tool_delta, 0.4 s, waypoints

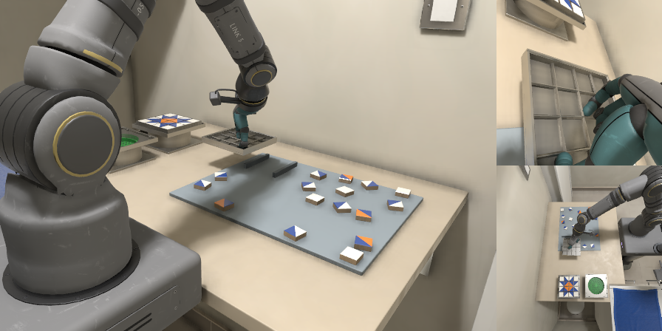R -8 279 848, 0 100 0, -14 0 99, 30, tips 13 10 93, 13 68 93, 5 38 53. Base. Camera 346, 1 36 93, 100 -3 0

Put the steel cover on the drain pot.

R666539483500501500485t501516496i502484494m500500500 B500500500
